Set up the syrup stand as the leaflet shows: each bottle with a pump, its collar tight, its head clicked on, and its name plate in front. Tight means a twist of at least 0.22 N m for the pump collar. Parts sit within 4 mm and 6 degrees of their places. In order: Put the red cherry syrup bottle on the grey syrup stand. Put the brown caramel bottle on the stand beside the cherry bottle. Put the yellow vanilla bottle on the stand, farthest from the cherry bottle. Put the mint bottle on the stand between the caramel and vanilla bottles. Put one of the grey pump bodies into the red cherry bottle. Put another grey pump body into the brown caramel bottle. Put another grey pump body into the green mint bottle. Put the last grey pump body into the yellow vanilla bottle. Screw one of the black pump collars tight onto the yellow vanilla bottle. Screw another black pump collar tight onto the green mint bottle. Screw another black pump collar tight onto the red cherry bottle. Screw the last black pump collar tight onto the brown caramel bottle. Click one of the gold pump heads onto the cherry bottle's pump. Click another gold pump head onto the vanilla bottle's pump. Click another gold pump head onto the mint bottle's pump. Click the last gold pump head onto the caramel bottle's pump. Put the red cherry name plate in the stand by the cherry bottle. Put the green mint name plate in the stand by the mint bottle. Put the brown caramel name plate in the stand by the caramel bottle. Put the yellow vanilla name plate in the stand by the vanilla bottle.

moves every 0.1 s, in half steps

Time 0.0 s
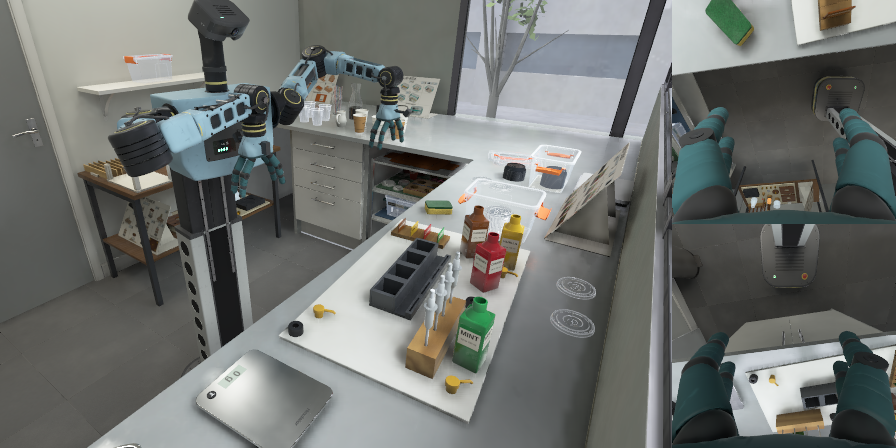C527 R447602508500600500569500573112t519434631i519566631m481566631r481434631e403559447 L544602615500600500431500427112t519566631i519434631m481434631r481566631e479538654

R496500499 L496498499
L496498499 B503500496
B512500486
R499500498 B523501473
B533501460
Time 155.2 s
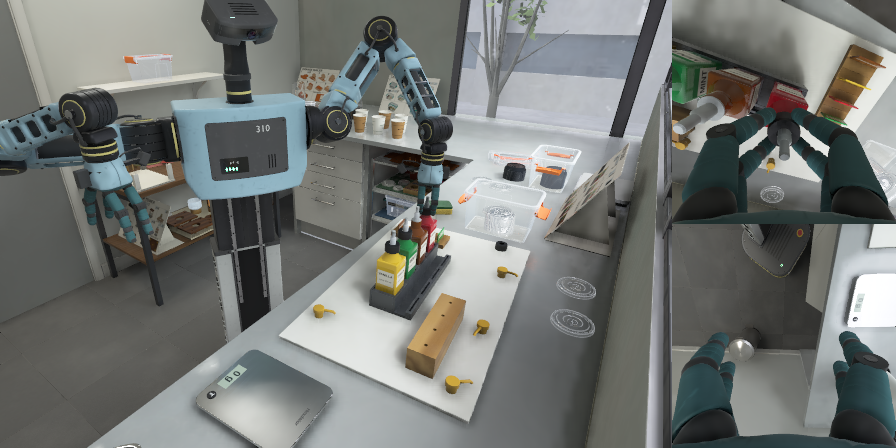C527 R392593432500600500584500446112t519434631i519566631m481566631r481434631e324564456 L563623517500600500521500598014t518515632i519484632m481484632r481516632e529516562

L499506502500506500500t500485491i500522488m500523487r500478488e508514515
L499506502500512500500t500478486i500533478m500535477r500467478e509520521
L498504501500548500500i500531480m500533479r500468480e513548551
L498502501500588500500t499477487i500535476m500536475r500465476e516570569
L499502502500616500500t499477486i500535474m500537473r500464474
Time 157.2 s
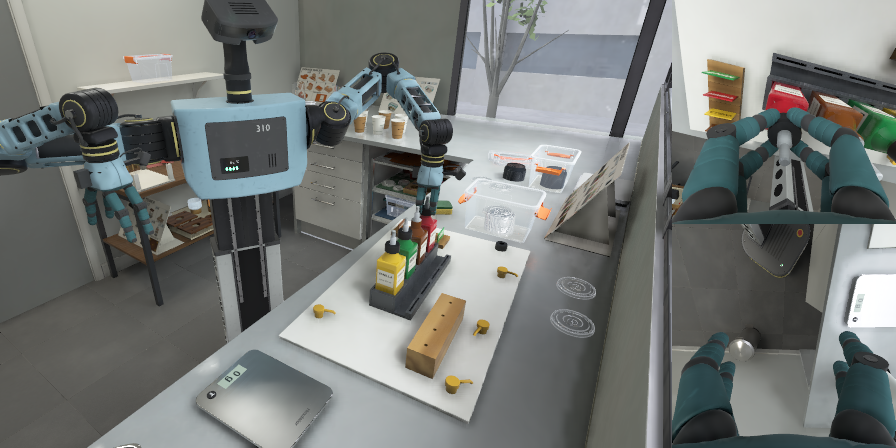C527 R392593432500600500584500446112t519434631i519566631m481566631r481434631e324564457 L563624518499600500459500409006t520510628i519488629m481488629r481513629e534540582

L498502499501628498500e502516507
L498502501498628499500
L498502501498626499500
L498502501500626500500
L498502501500628500500
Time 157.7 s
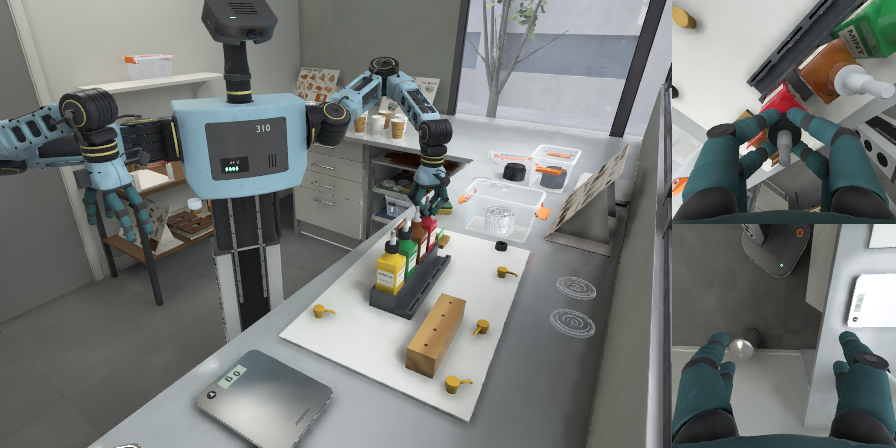C527 R392593432500600500584500446112t519434631i519566631m481566631r481434631e324564457 L563624517500600500401500484006t520510628i519488629m481488629r481513629e534542583

L498502501500628500500e500516506
L498502501498628501500
L498502501498620501500t499479488i500534476m500535475r500464475
L498502501499580502500t499487493i500525485m500526484r500474484
L498502501500536500500t499504501i500503498m500503498r500496498
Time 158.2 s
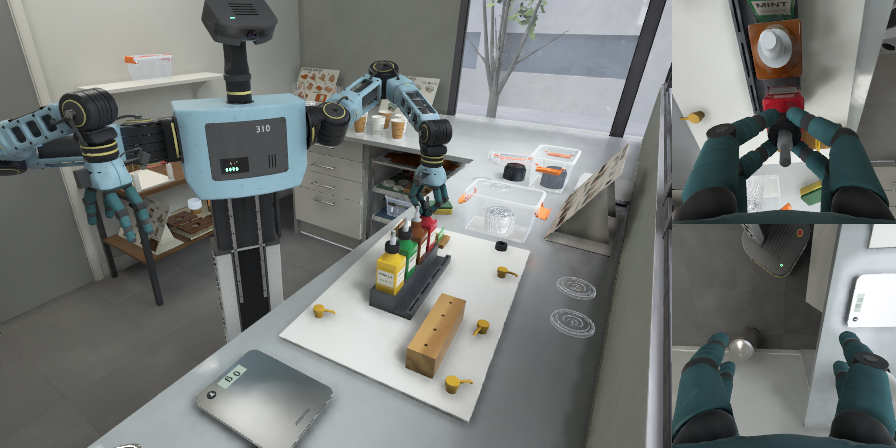C527 R392593432500600500584500446112t519434631i519566631m481566631r481434631e324564456 L563624517500600500420500560006t521510628i519488629m481488629r481513629e534545584

L498502501500506500500t498517504i500485502m500485502r500514502
L497502503500494500500t498519503i500482502m500482502r500516502
L497502503499490502500t499519502i500481502m500481502r500517502
L499500502499482502500t499507501i500489501m500489501r500510501
L500498500500448500500t500501500i500497500m500497500r500503500
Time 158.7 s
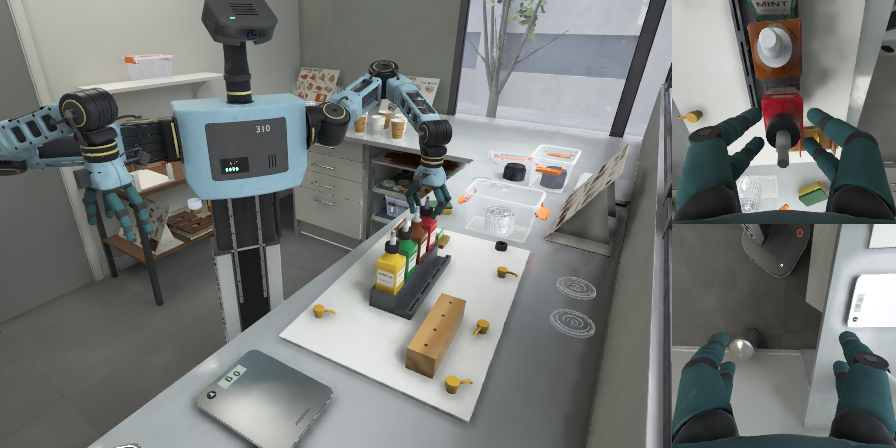C527 R392593432500600500584500446112t519434631i519566631m481566631r481434631e324564456 L563624518500600500419500559046t519532631i519470631m481470631r481530631e534545584

L500498500500408500500i500501500m500501500r500499500e501496498
L498500501500380500500t500498500m500502500
L498500501500370500500
L498500501500368500500
L500498500500366500500e499490496
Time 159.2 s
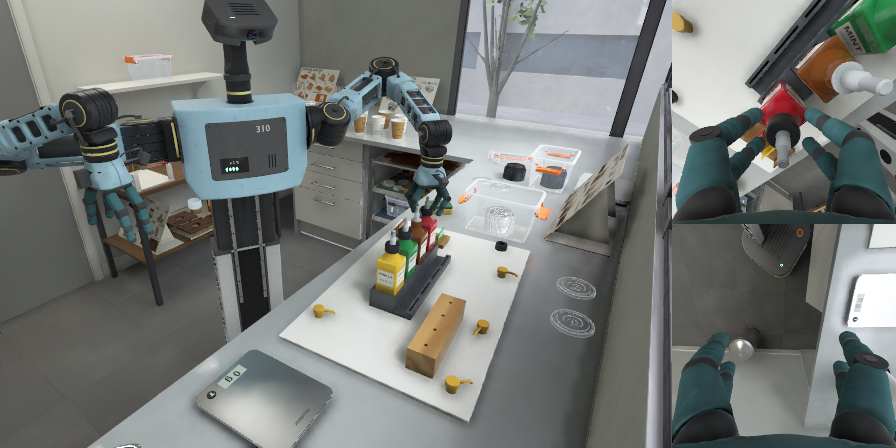C527 R392593432500600500584500446112t519434631i519566631m481566631r481434631e324564456 L563625517500600500402500478042t519529631i519470631m481471631r481529631e534543583

L499498502500366500500
L499500502500366500500
L499500502500368500500
L499500502500368500500e499488496
L498498501500368500500
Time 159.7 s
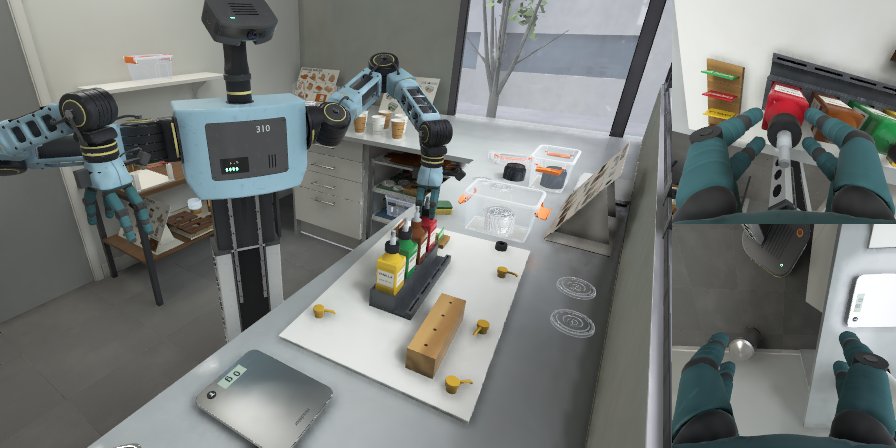C527 R392593432500600500584500446112t519434631i519566631m481566631r481434631e324564456 L563624517499600500470500405042t519529631i519470631m481471631r481529631e534540582

L498500501500366500500
L498500499500366500500
L500500500502366501500t500495500i500505500m500505500r500495500e500486492
L500498500500368500500
L499498502500368500500i500505500
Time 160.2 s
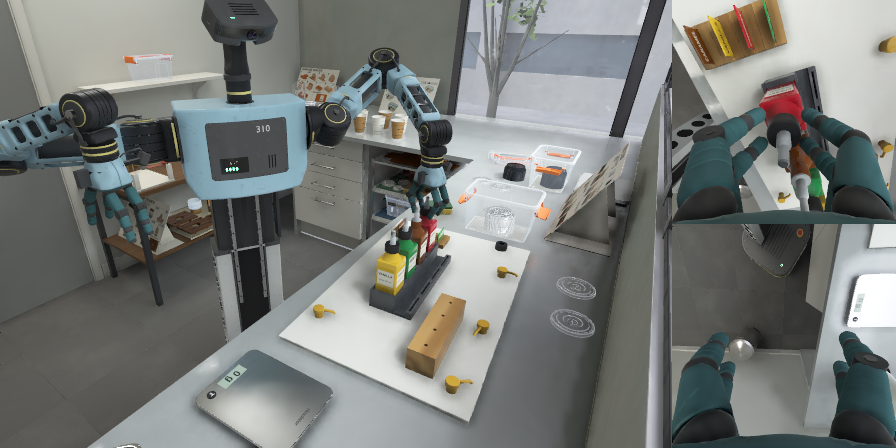C527 R392593432500600500584500446112t519434631i519566631m481566631r481434631e324564456 L563624517500600500574500433035t519525631i519474631m481474631r481526631e534536580

L498498501500368500500t500494498i500508498m500509498r500491498
L498500501500366500500t500499500i500501500m500501500r500499500e501484488
L499500502502366501500t500501500
L499500502500366500500i500498501
L499500502500368500500
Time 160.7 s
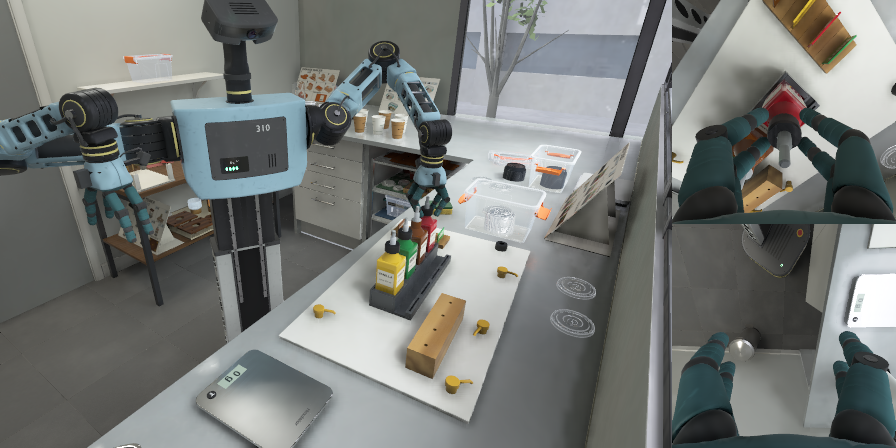C527 R392593432500600500584500446112t519434631i519566631m481566631r481434631e324564457 L563624517500600500595500530031t519524631i519476631m481476631r481523631e534532577

L499500502500376500500
L500500500499414502500
L500498500500456500500
hold
hold
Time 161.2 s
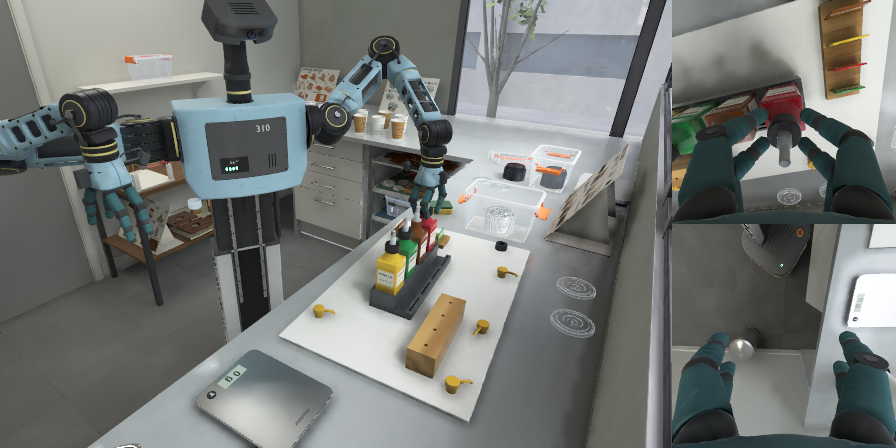C527 R392593432500600500584500446112t519434631i519566631m481566631r481434631e324564457 L563624517500600500570500571032t519524631i519476631m481476631r481524631e533528574

hold
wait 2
L498500501498502499500t500488500i500512500m500512500r500488500
L498500501498504499500
L499498502500506500500t500489500i500512500m500511500r500489500
L499498502500506500500t500493497i500512495m500513495r500487495
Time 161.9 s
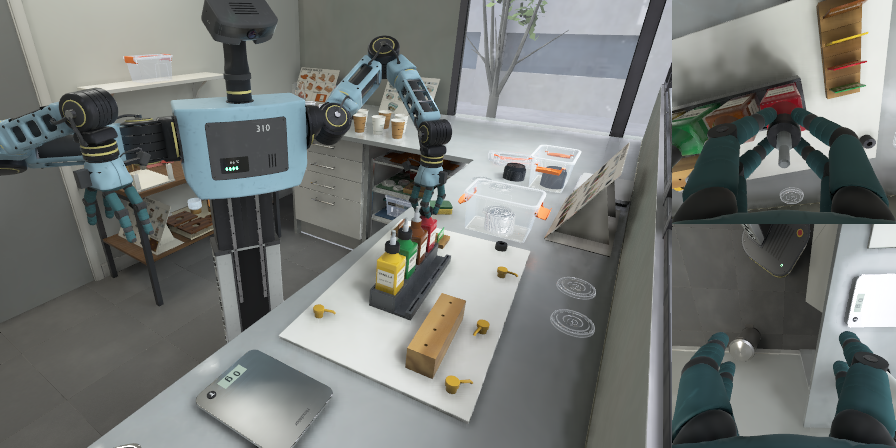C527 R392593432500600500584500446112t519434631i519566631m481566631r481434631e324564457 L563624517500600500572500569014t519515632i519485632m481484632r481516632e533528575

L500500500500506500500t500484491i500526485m500528484r500471484
L498500499500512500500t500482489i500529482m500531481r500469481
L499498502500546500500t500488494i500521489m500523488r500476487e501514511
L498496501500586500500t499487494i500523487m500525486r500473485
L498496501500614500500t499485493i500526485m500527484r500471483
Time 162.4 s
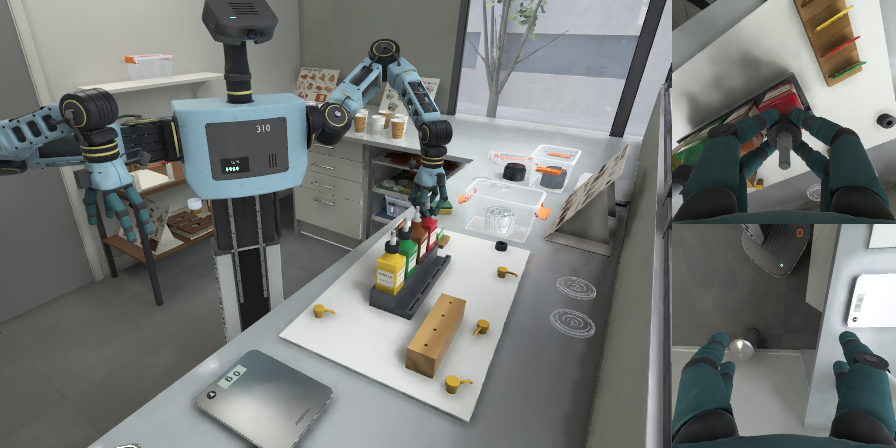C527 R392593432500600500584500446112t519434631i519566631m481566631r481434631e324564457 L563625517500600500591500540008t519512629i519488630m481487630r481514631e533530576

L498496501500622500500t499482490i500530481m500532480r500466478
L498498501500624500500t499479488i500533477m500535476r500463474
L498498501500626500500t499477486i500536473m500538471r500460470e502522515
L498496501500626500500t499478487
L498496501501626498500m500537473
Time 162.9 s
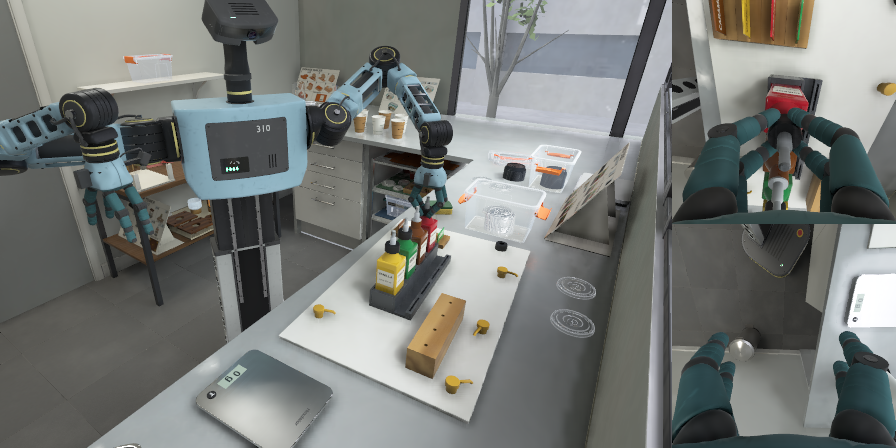C527 R392593432500600500584500446112t519434631i519566631m481566631r481434631e324564457 L563625517499600500585501447006t520511628i519488629m481488629r481513630e534535579

L498496501501624498500t498478487i500536473r500462472
L498496501500622500500
L498496501500602500500
L498496501498580499500e497512510
L498496501498566499500
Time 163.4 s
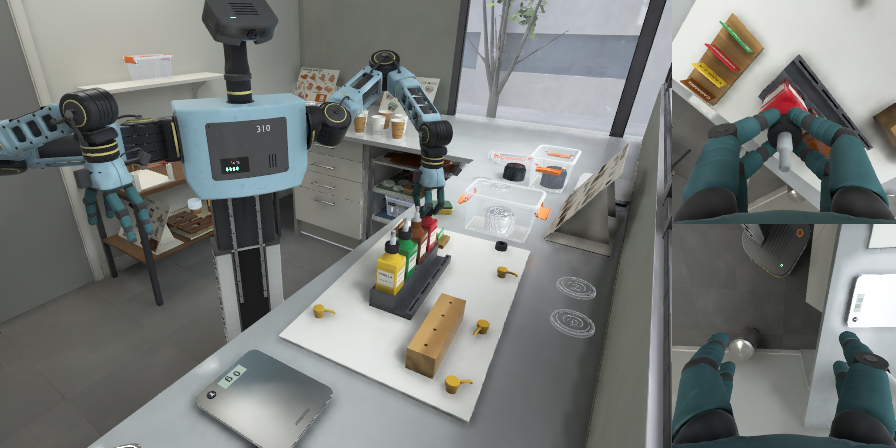C527 R392593432500600500584500446112t519434631i519566631m481566631r481434631e324564456 L563625517499600500526500403006t520511628i519488629m481489629r481513630e534538581

L498496501500560500500t498480489i500534477m500534477r500464475
L498496501500558500500t498485493i500527484m500527484r500471483
L498496501500558500500i500526484m500526484
L498496499498558499500
L498498501498558499500r500471483
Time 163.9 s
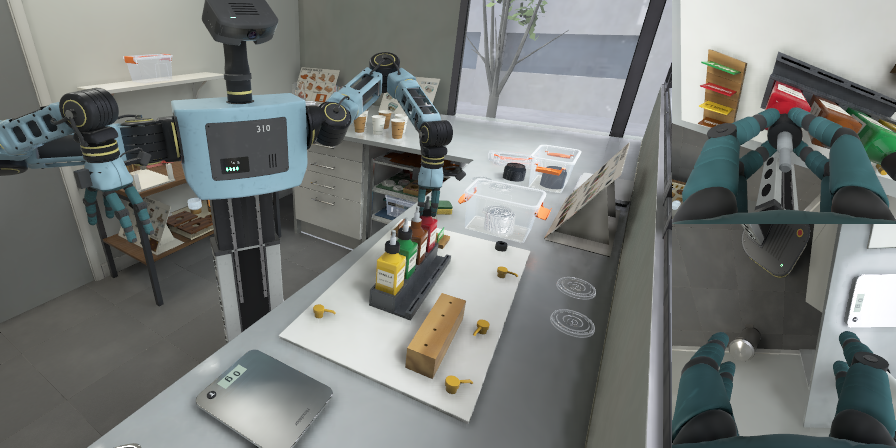C527 R392593432500600500584500446112t519434631i519566631m481566631r481434631e324564456 L563625517499600500476500403007t520512629i519488629m481488629r481514630e534539581

L498496501500558500500
L498496501501558498500e500512506
L498496499501558498500
L496496499500558500500t498483491i500528482m500528482r500469481
L496496501500558500500t498481490i500532479m500532479r500466478
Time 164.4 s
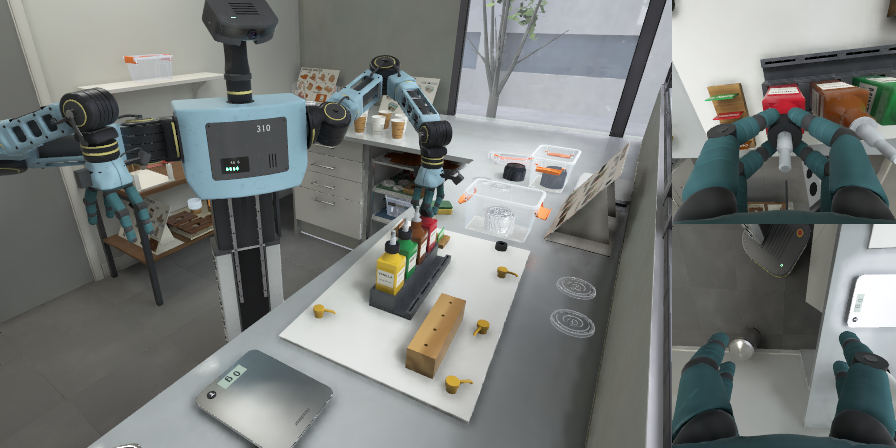C527 R392593432500600500584500446112t519434631i519566631m481566631r481434631e324564457 L563625517500600500439500421007t520511629i519488630m481488629r481514630e535541582

L498496501500556500500t498479488i500535475m500535475r500463474
L498498501500496500500t498478487i500537473m500536473r500461472
hold
L496498499
hold
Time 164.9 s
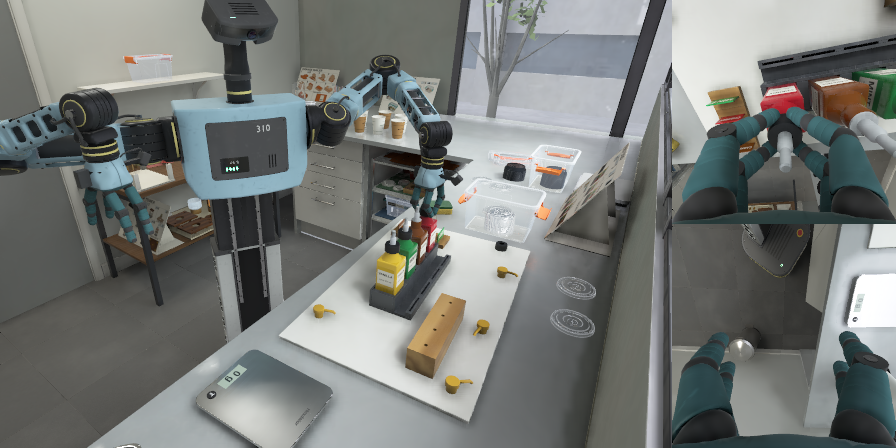C527 R392593432500600500584500446112t519434631i519566631m481566631r481434631e324564457 L563625517500600500434500425006t521510628i519488629m481490629r481513630e535541582

hold
L498496501500514500500t498480488i500535476m500533476r500464474
L498496501500528500500t498486492i500528483m500526483r500471482
L498498501500536500500t498487493i500526485m500525485r500472484
L498498501500538500500t497484491i500530481m500529481r500468480
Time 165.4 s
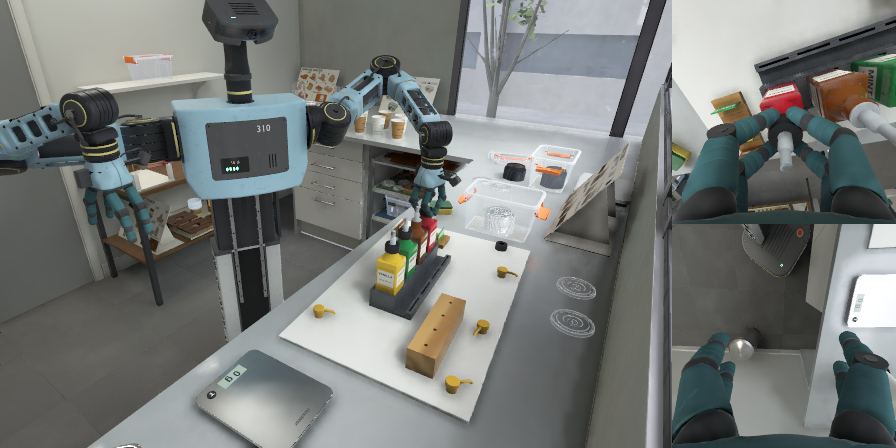C527 R392593432500600500584500446112t519434631i519566631m481566631r481434631e324564457 L563625517500600501425500434006t521510628i519488629m481490629r481514630e535541582

L498498501498528499500t497482489i500534477m500532477r500464475
Lt497479487i500537473m500534474r500461471
L496496499r500462472
L496496499t496480488m500532475
hold
Lt497481488i500536474m500531476r500463473
L496494499t497487493i500527484m500522486r500472483
L496492499t497502500i500507497m500502498r500493496
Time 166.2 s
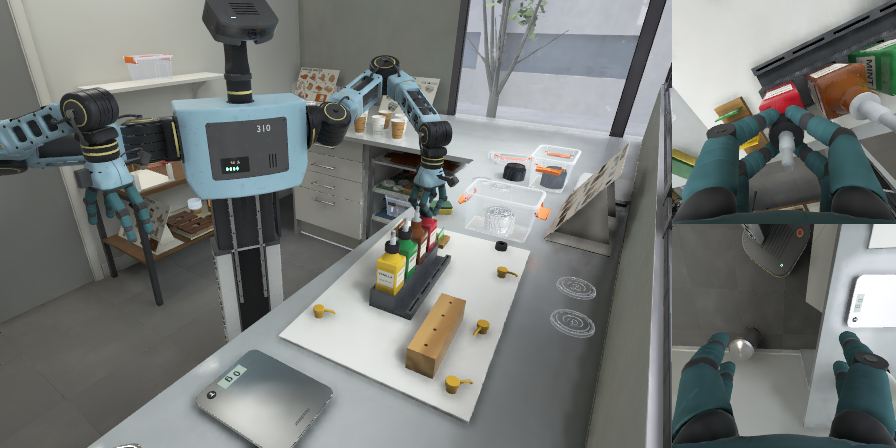C527 R392593432500600500584500446112t519434631i519566631m481566631r481434631e324564457 L563625518500600500418500443005t523509628i519488629m481492628r481513630e535541582

Lt497513503i500490501m500486502r500509501
Lt497516504i500488502m500483503r500512502
L496492499t497516503i500487502m500482503r500512501
L498492501t497509501i500491501m500486502r500508501
L499478502t499502500i500497500m500496500r500502500
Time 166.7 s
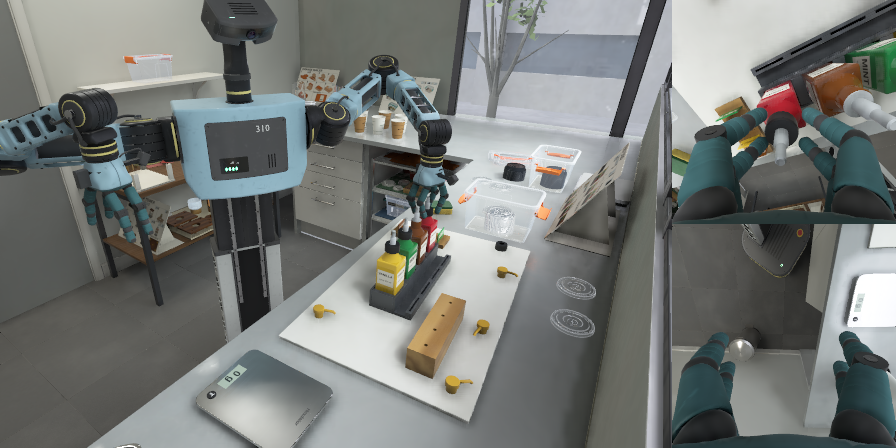C527 R392593432500600500584500446112t519434631i519566631m481566631r481434631e324564457 L563624517500600500417500444036t519527631i519474631m481473631r481526631e534541583

L499458502t499498500i500501500m500501500e487500509
L499440502500496500500e484500512
L499432502500486500500t500498500m500503500r500499500e485500508
L505436504502460501500
L511444505502432501500t500505500i500496500m500496500r500504500
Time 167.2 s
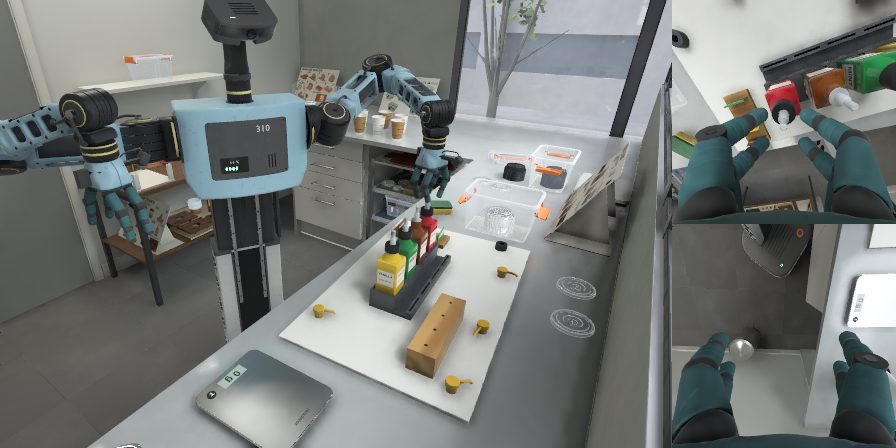C527 R392593432500600500584500446112t519434631i519566631m481566631r481434631e324564457 L563612517500600500423500436032t518524631i519476631m481476631r481525631e531541585

L527458508499406502500i500495500
L544472512500390500500
L562488517500384500500
L573498520500382500500i500499500
L581506523500382500500
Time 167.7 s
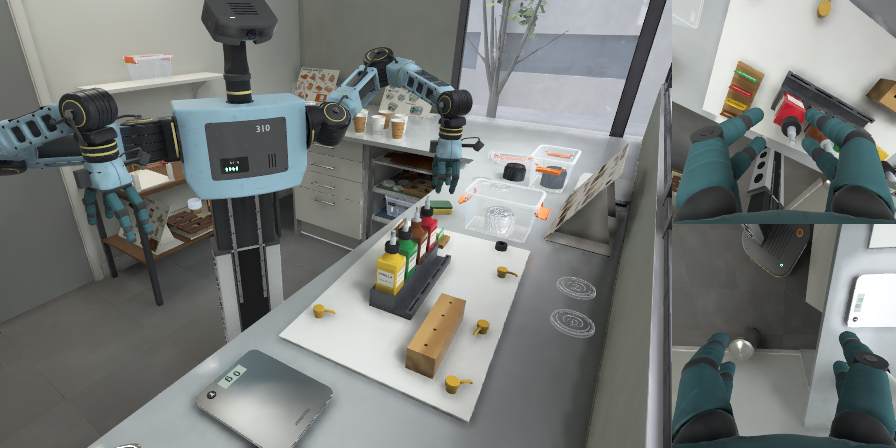C527 R392593432500600500584500446112t519434631i519566631m481566631r481434631e324564457 L575606521499600500503500400042t518529631i519471631m481471631r481529631e531536582

L583508523501382498500
L583508523501382498500e528496475
L581508523501382498500
L583508523501382498500
L583510523501382498500
